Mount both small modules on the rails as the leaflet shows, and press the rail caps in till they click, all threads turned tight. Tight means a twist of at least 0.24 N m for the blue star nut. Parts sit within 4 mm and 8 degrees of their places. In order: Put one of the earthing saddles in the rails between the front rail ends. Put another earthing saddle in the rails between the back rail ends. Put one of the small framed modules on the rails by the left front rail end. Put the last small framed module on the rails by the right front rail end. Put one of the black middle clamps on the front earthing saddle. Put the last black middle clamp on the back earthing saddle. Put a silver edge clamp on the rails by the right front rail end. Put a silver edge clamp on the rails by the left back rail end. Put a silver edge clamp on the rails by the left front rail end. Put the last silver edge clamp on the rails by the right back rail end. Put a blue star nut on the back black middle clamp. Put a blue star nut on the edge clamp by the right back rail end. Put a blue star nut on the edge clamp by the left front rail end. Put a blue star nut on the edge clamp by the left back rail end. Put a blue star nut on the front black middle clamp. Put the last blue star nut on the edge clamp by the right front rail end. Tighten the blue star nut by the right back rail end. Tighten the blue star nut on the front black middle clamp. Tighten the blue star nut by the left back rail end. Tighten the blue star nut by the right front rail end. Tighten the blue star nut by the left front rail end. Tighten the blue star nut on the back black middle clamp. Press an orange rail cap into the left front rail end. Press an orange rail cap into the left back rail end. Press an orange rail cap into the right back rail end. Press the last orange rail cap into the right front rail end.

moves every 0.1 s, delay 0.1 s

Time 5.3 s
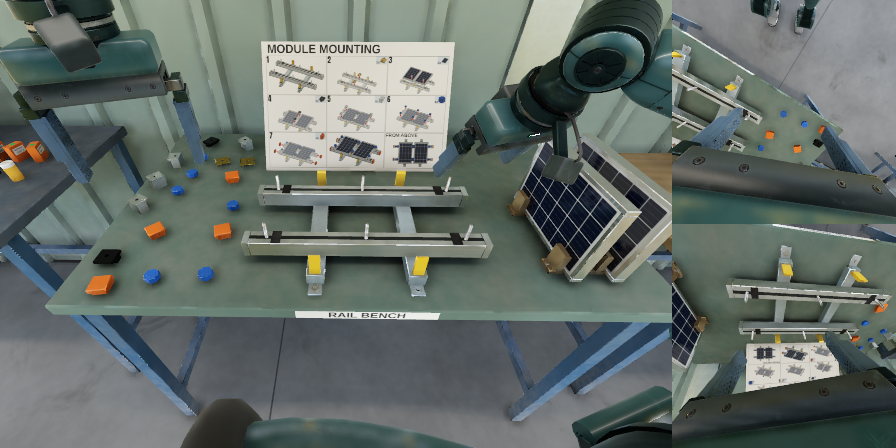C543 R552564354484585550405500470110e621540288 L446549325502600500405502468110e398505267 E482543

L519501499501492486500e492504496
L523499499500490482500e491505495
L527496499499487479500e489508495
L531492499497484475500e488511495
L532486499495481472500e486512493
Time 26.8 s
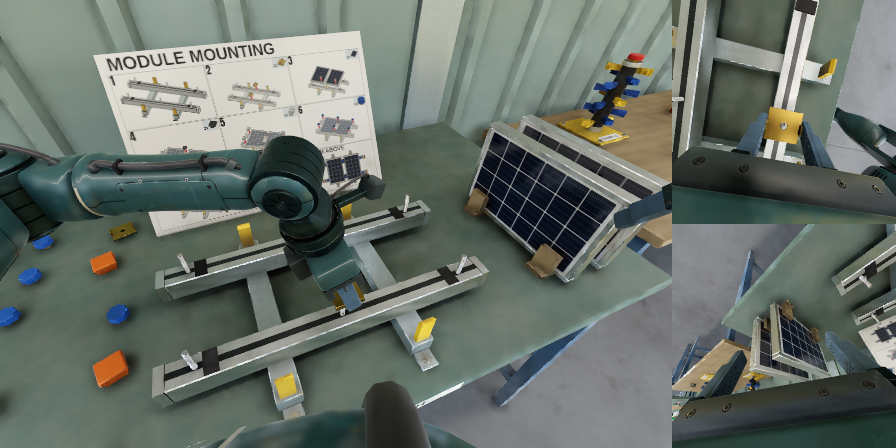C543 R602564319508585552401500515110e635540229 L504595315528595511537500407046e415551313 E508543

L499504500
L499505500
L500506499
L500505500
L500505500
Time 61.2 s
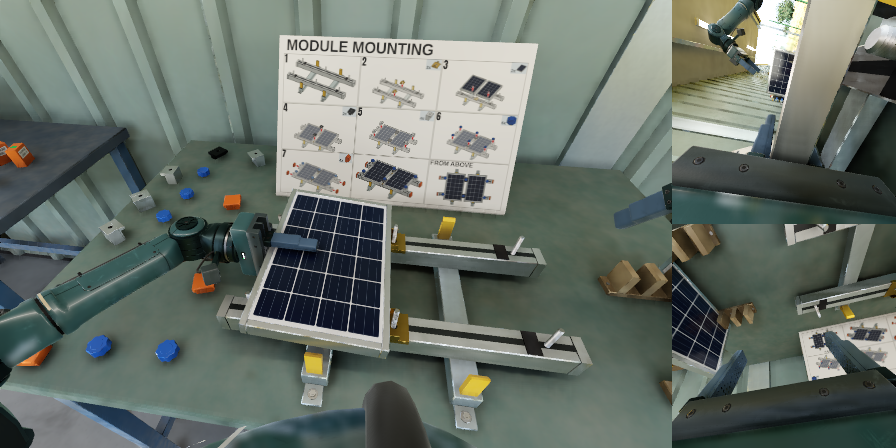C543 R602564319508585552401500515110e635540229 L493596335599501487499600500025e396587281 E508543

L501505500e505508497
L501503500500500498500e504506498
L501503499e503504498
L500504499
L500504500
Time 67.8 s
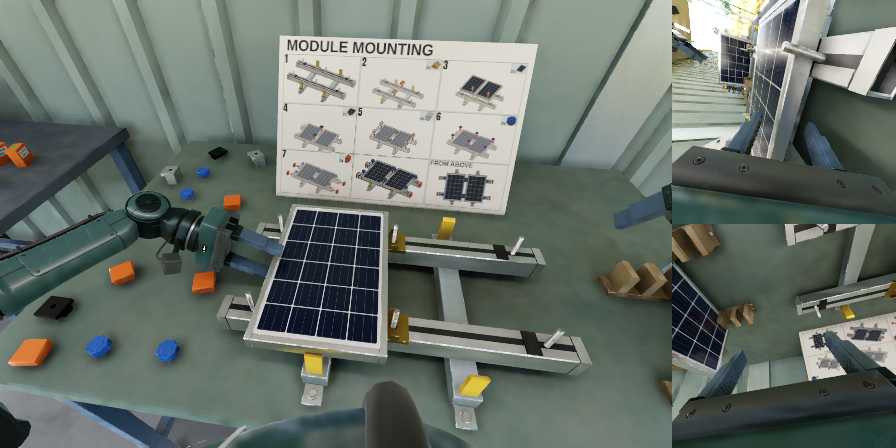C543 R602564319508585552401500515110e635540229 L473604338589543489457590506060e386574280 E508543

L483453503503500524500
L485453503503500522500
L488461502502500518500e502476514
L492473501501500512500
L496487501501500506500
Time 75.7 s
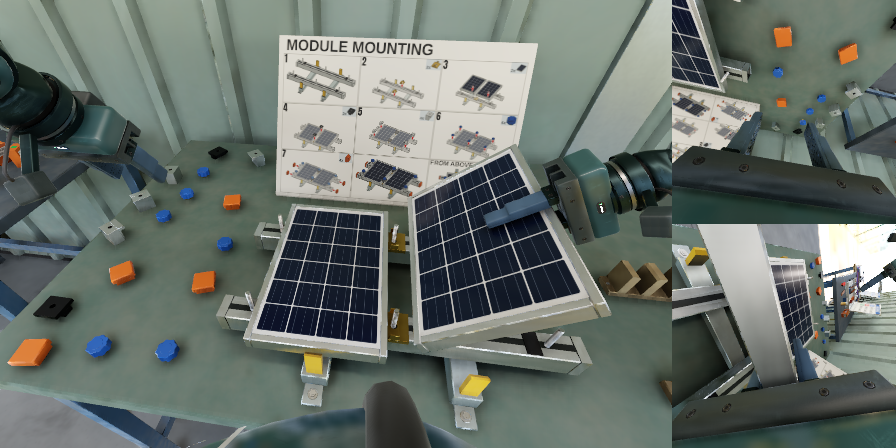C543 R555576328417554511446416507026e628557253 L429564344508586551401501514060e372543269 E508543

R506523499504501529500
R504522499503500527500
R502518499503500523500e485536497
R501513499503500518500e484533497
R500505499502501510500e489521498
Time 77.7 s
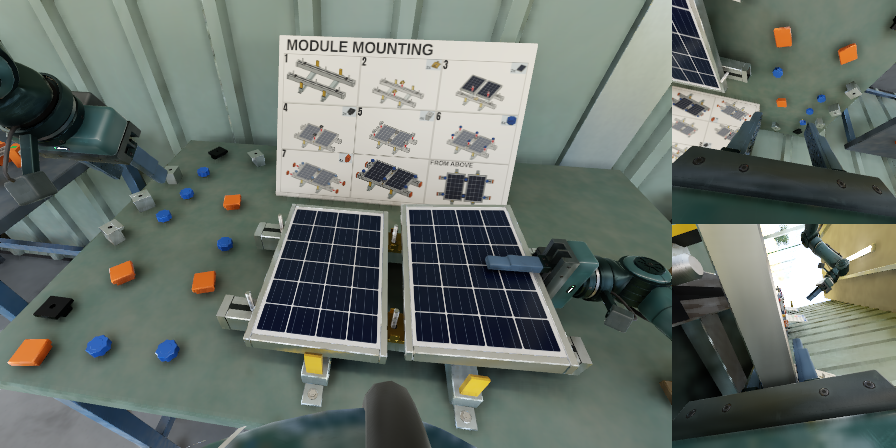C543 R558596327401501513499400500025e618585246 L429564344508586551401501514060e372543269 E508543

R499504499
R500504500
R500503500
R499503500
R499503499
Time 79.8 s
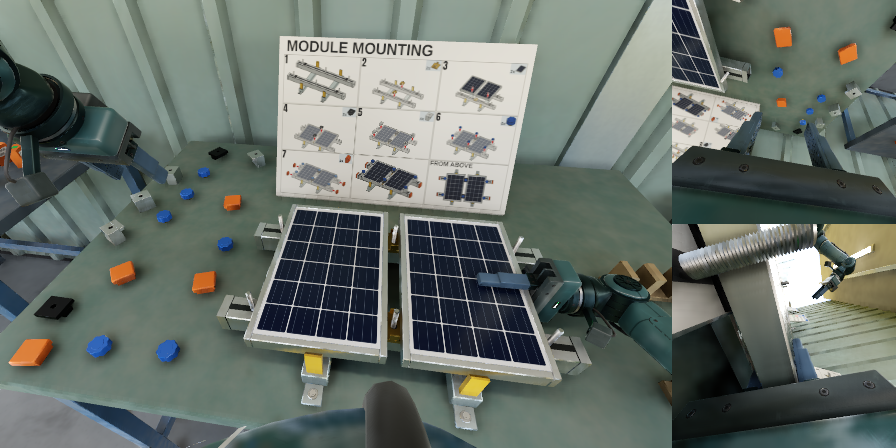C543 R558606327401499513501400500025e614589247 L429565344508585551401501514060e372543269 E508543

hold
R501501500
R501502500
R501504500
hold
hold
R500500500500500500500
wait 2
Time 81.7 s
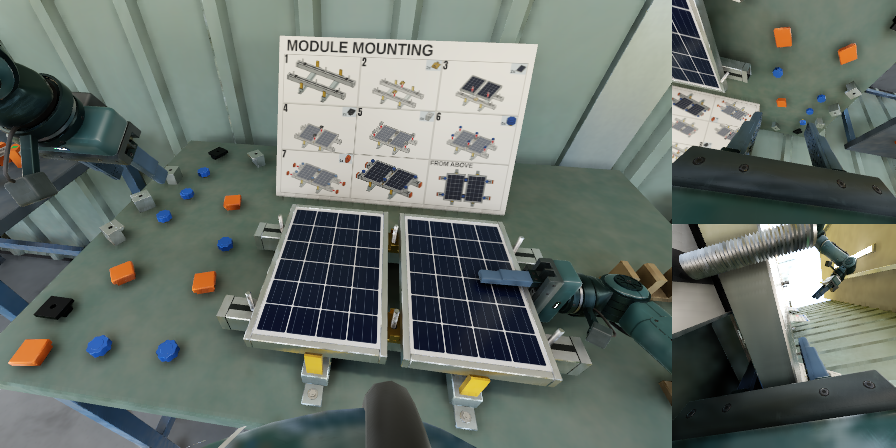C543 R558606327401500513500400500045e614589247 L429565344508586551401501514060e372543269 E508543

hold
hold
R507503499499500495500
R519507497498500487500
R530506496497500481500
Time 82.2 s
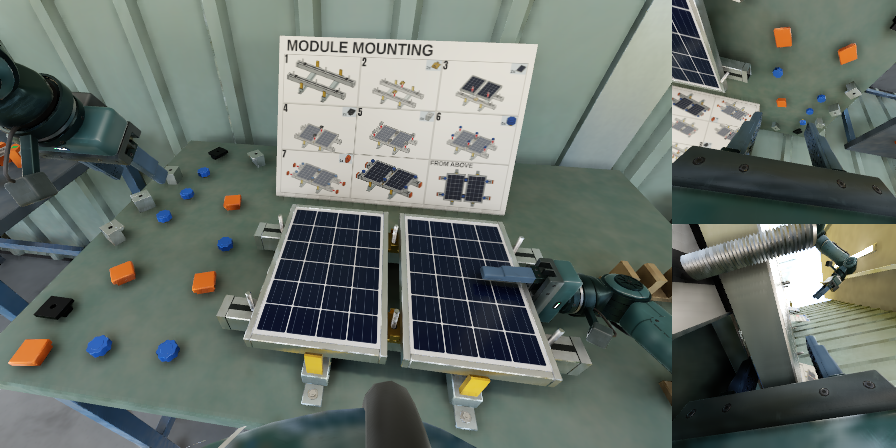C543 R559606327401502513498400500060e615588247 L429565344508586551401501514060e372543269 E508543

R536503495497500477500
R538497495497500476500
R537490496497500477500
R532479496496499478500
R525467497496499478500
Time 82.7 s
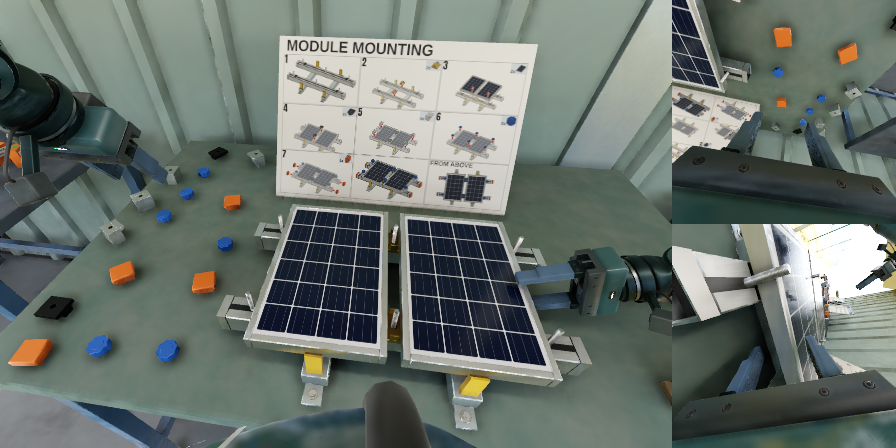C543 R576606325409540512460408505060e625575243 L429565344508586551401501514060e372543269 E508543

R519458498497500477500
R516452498497500476500
R514456498497500479500e506472508
R511466499498500485500e503479509
R507481499498500491500e500491508
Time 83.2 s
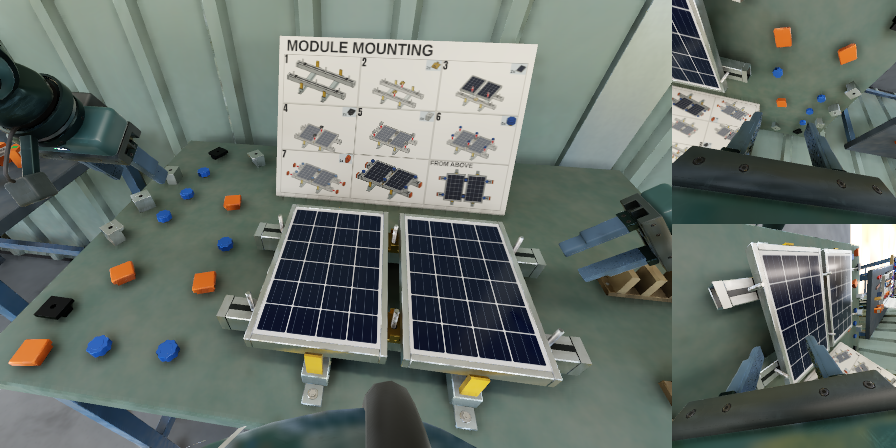C543 R587585323433573508427432510060e631559245 L429565344508586551401501514060e372543269 E508543

R502492500e499499504
hold
hold
R501499500501500500500 L498501500
R505493498503501496500 L489508497
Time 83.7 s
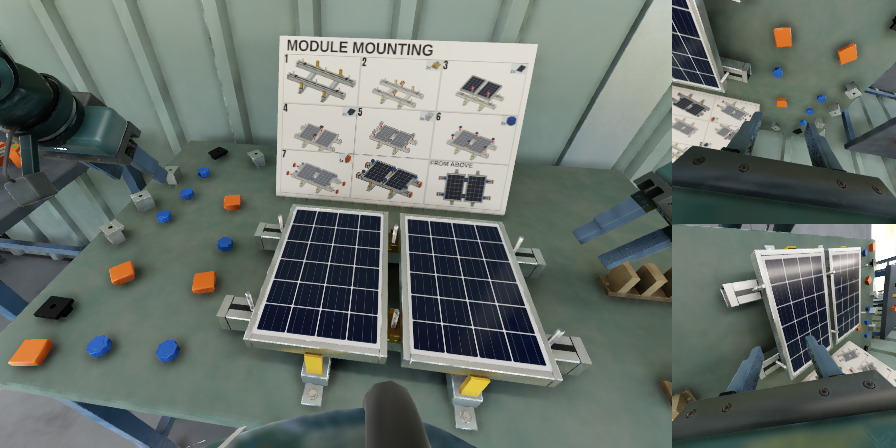C543 R588580323439579507422438511060e631556247 L429565344508586551401501514060e372543269 E508543

R510487495506502490500 L477518494499498498500
R513484494510504483500 L463527490495490493500
R514484496514505477500 L455532488490481487500
R515485498517506473500 L454532487486474483500
R515484498517506472500 L458530487483471481500
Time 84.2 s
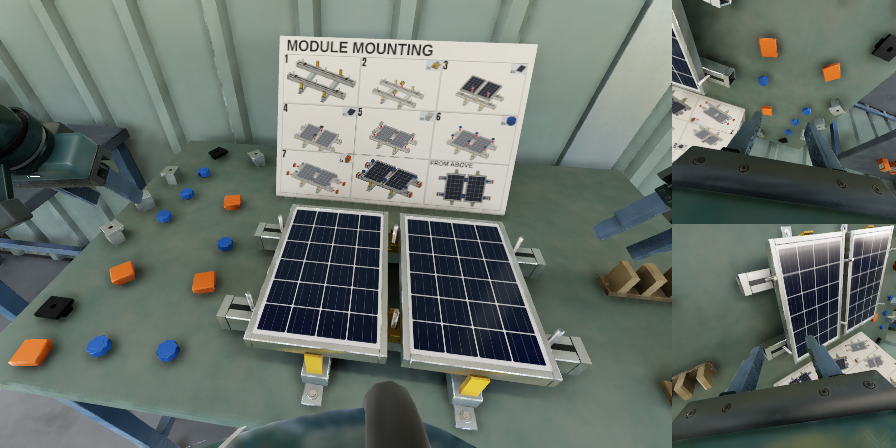C543 R593574321459588521411456508060e633551241 L416575341509588546401511500060e368538255 E508543

R515483497517506474500 L462527488482469482500
R515483497515506477500 L464526488481468484500
R512485497512505482500 L465525488480467486500
R509488498508503488500 L465525488480467488500
R505494499504501494500 L465526489479467490500
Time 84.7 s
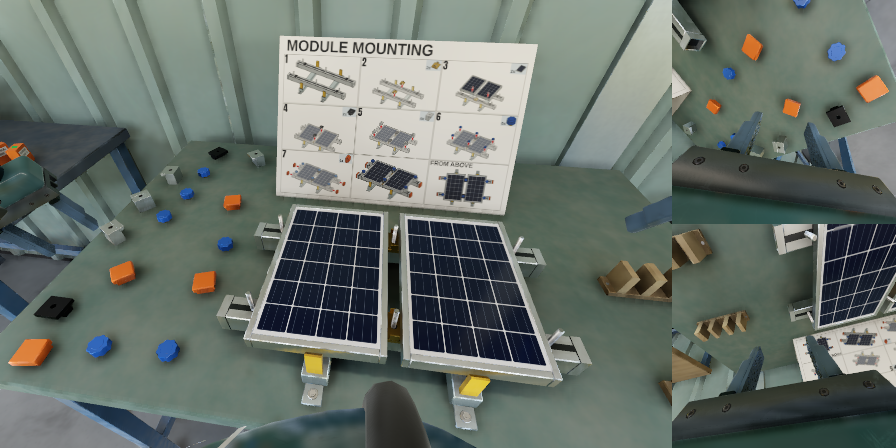C543 R601565320502587549401495512060e635545232 L395589335519595523425530441060e367535249 E508543

L464527488479468491500
R500500500 L463530488479469493500
L464532488480471495500
L473530491485479497500
L482525494491488499500
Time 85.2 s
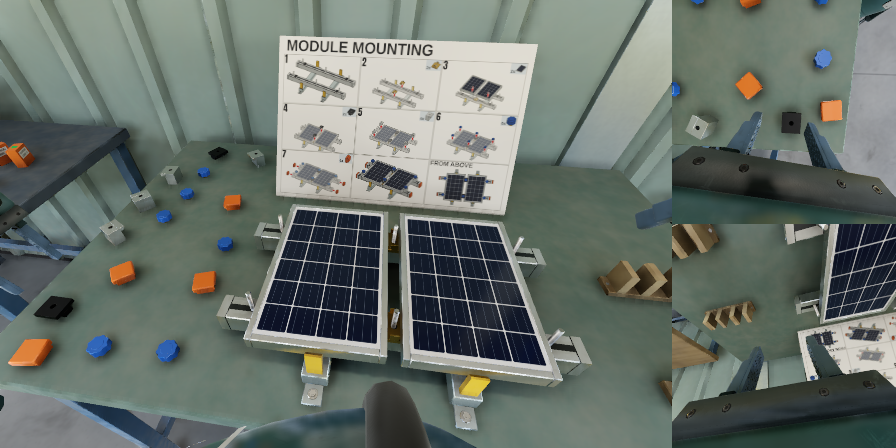C543 R602564319507585552401500513060e635545231 L376604329528596500474508404060e368539255 E508543

L491514497497495500500
hold
L500500500500500501500
hold
hold
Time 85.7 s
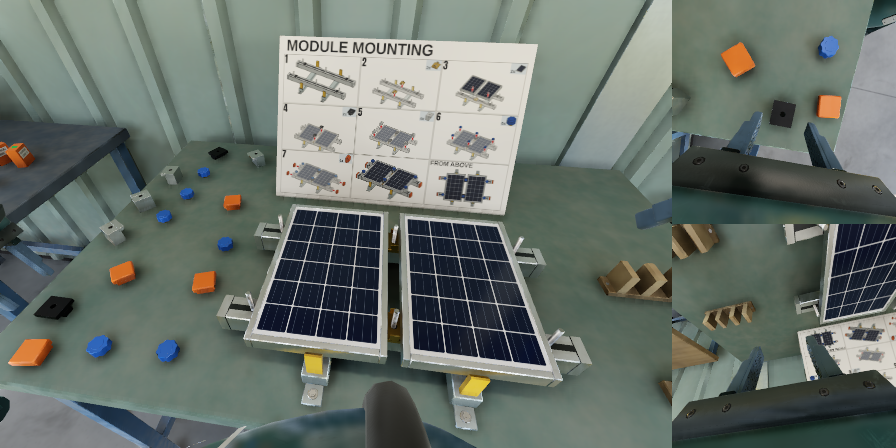C543 R602564319507585552401500513060e635545231 L371611327529596496486500401060e368541257 E508543

hold
hold
L502512500
L503524500
L504530499
L503526499501499500500
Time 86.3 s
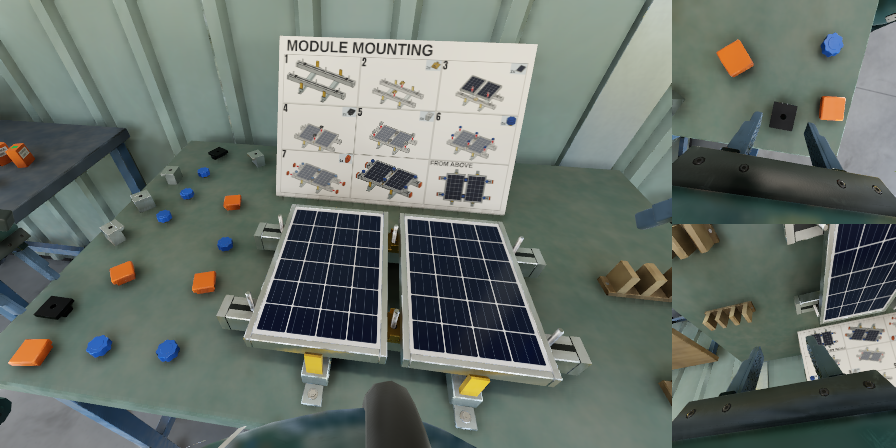C543 R602564319507585552401500513060e635545231 L372616327529596496485500401060e369542258 E508543

L502517500
L501508500500500500500
hold
hold
hold
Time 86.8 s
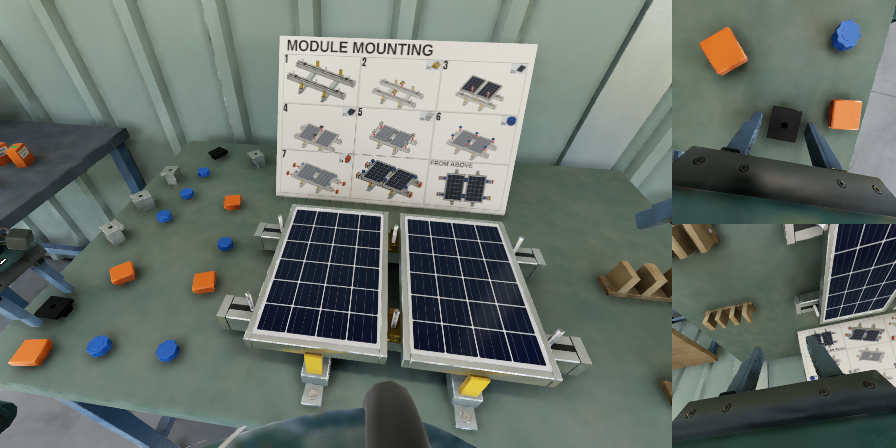C543 R602564319507585552401500513060e635545231 L373624327529596496486500401060e369544260 E508543

L500499500500500500460
L500500500500500500460
L500500500500500500460
L500500500500500500460
L500500500500500500460
hold
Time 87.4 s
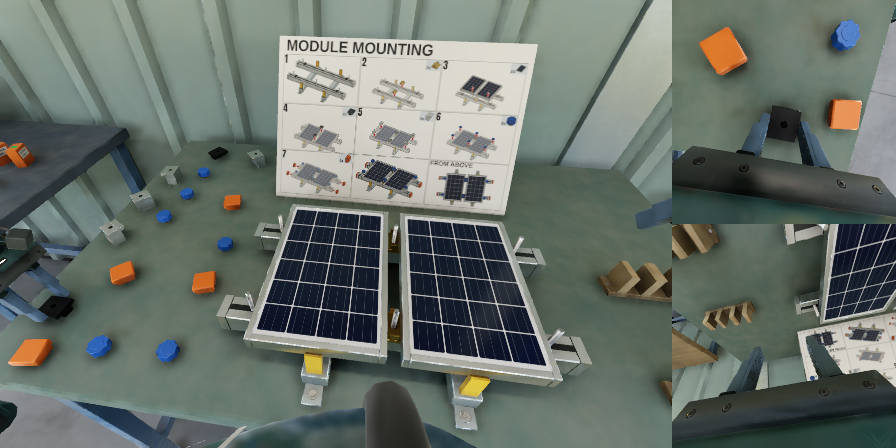C543 R602564319507585552401500513060e635545231 L373623327529596496486500401039e369544260 E508543

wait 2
L499492500
L498483500
L497475501
L497472501
L498475501
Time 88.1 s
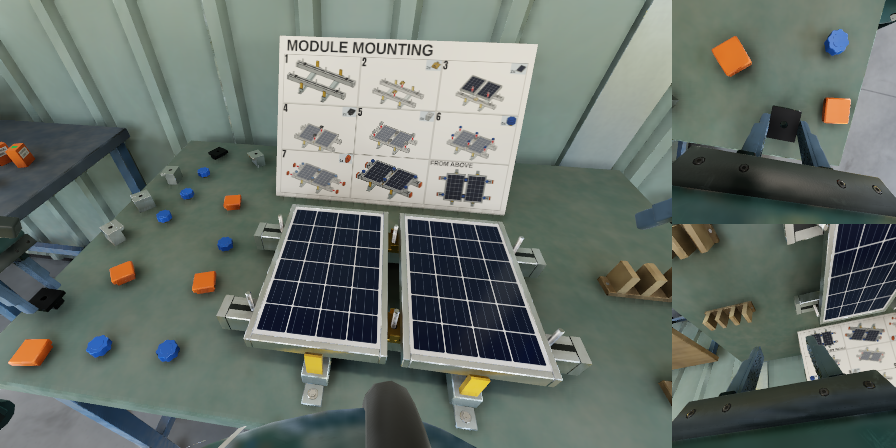C543 R602564319507585552401500513060e635545231 L372616327529596496486500401039e369543258 E508543

L499482500
L499491500
hold
hold
hold
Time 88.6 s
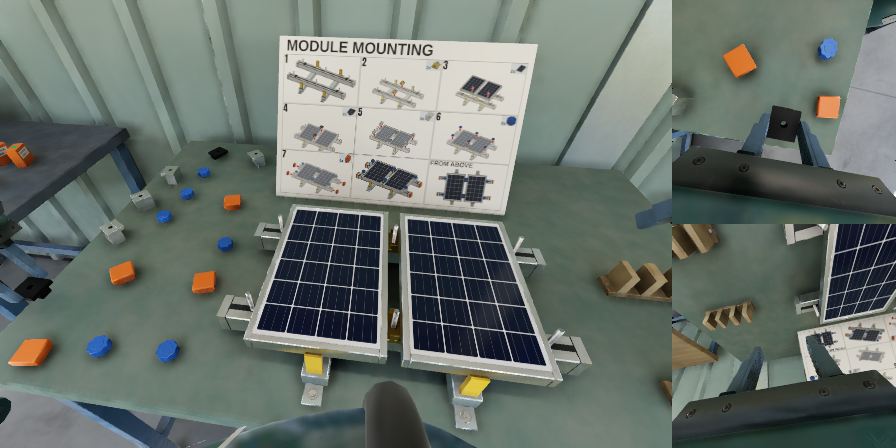C543 R602564319507585552401500513060e635545231 L372610327529596496486500401039e368541257 E508543

B499501498
B498504493
B495508484
B492512475
B489516466
B487520459
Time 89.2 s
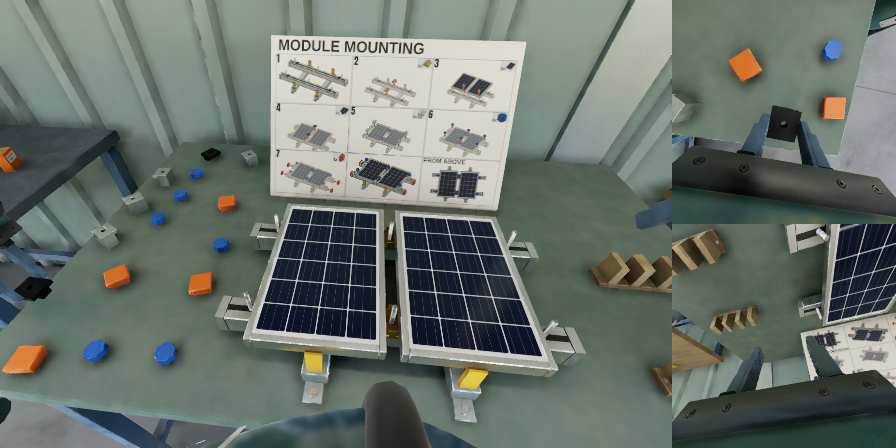C543 R602564319507585552401500513060e635545231 L372610327529596496486500401039e368541257 E508543

B485524451
B484527444
B482530437
B480533432
B479536427
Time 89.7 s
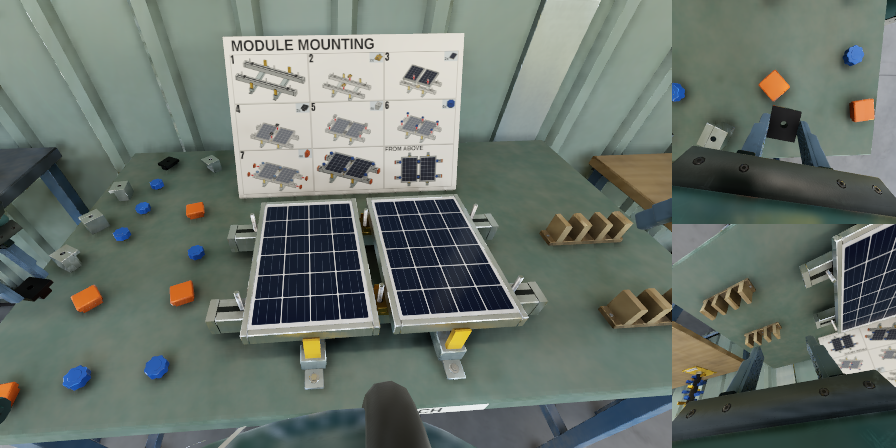C543 R602564319507585552401500513060e635545231 L372610327529596496486500401039e368541257 E508543

B478538423
B477540420
B476541417
B476542416
B476542416
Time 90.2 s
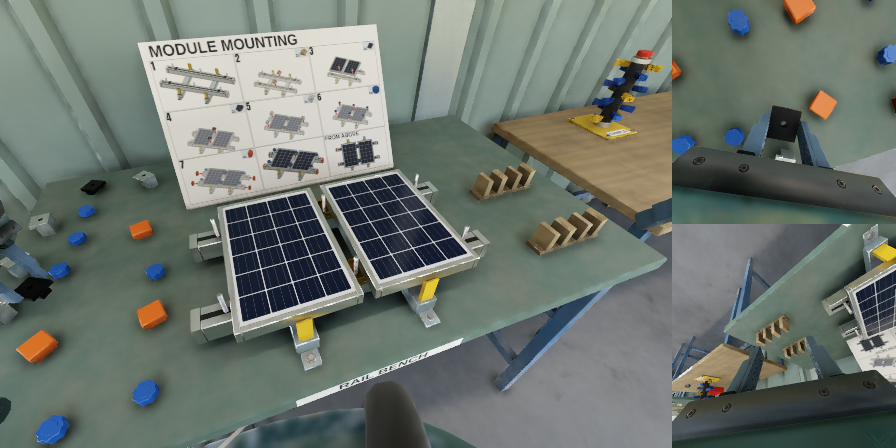C543 R602564319507585552401500513060e635545231 L372610327529596496486500401039e368541257 E508543

B476542416
B477541416
B477540419
B478538422
B479536427
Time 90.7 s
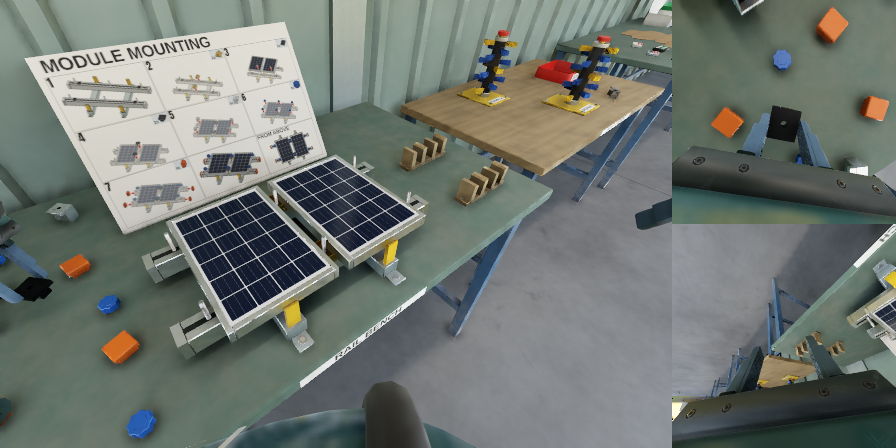C543 R602564319507585552401500513060e635545231 L372610327529596496486500401039e368541257 E508543

B480534431
B481531437
B483528443
B485524450
B487521457
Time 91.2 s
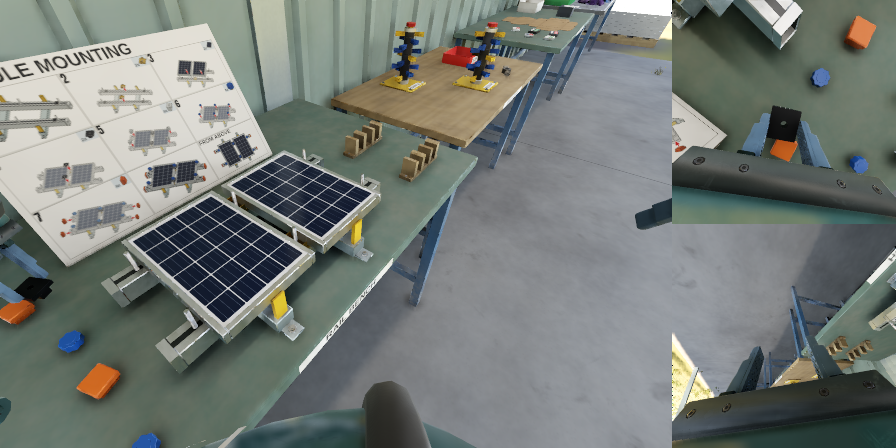C543 R602564319507585552401500513060e635545231 L372610327529596496486500401039e368541257 E508543

B489517465
B492513473
B495508482
B497504491
hold
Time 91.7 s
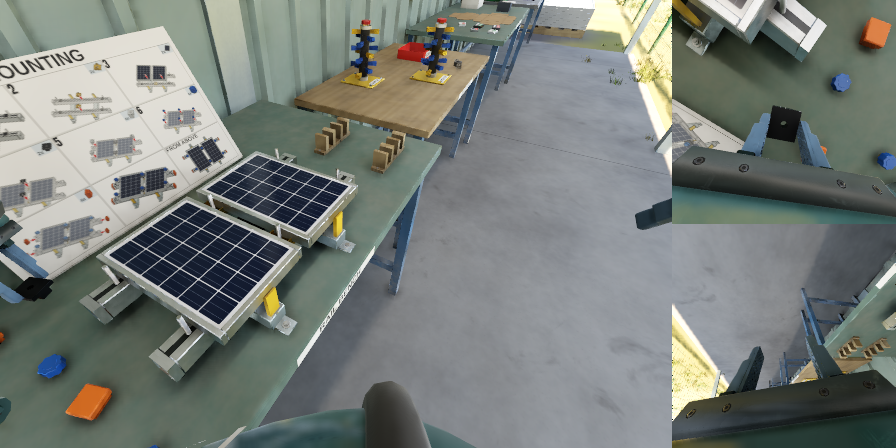C543 R602564319507585552401500513060e635545231 L372610327529596496486500401039e369541257 E508543

hold
hold
hold
hold
L511494505
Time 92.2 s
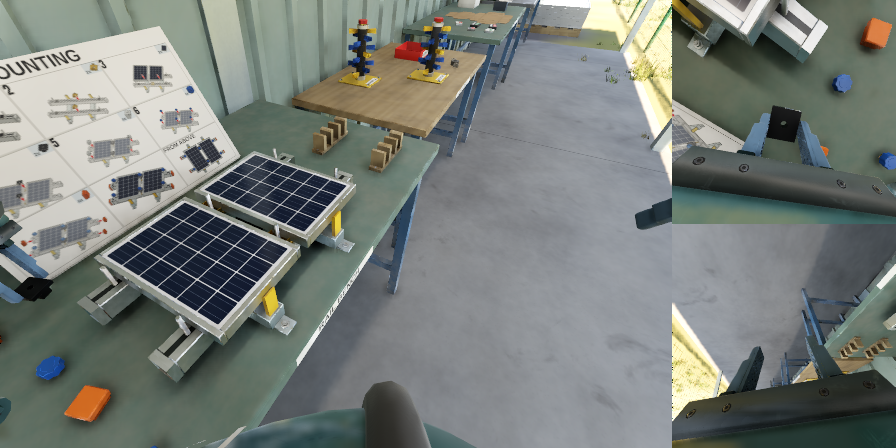C543 R602564319507585552401500513060e635545231 L372610327529596496486500401039e368541257 E508543

L522487512
L529474520500501500500
L530463527500502500500
L534458529500504500500
L539461528500505500500
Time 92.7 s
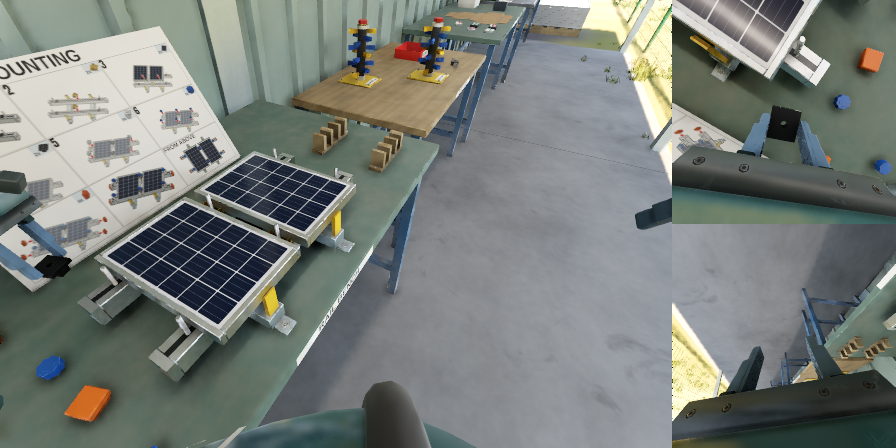C543 R602564319507585552401500513060e635545231 L382600335529596496484500401039e370544262 E508543

L547469524500506500500
L554478521500507500500
L559486517500508500500
L561492515500508500500
L562497512500508500500e520505530
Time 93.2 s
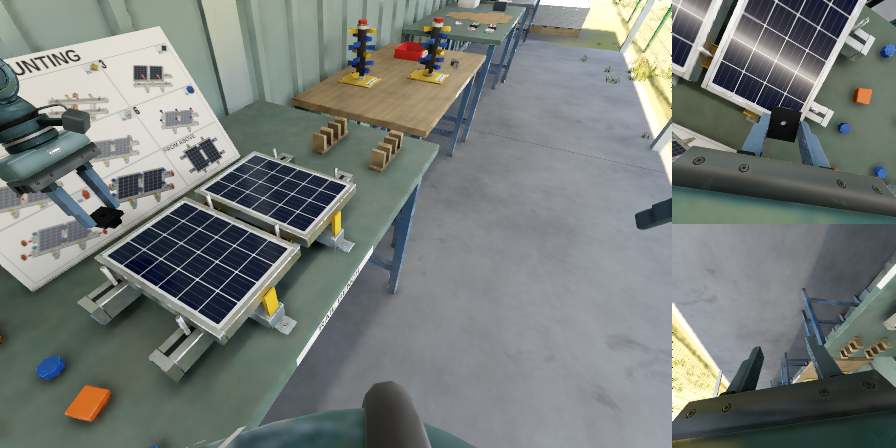C543 R602564319507585552401500513060e635545231 L407585346528596492473500404039e377550279 E508543

L562500511500508499500e523505531
L562503509500508499500
L562506508500508499500
L562507507500508500500
L562509507500507500500
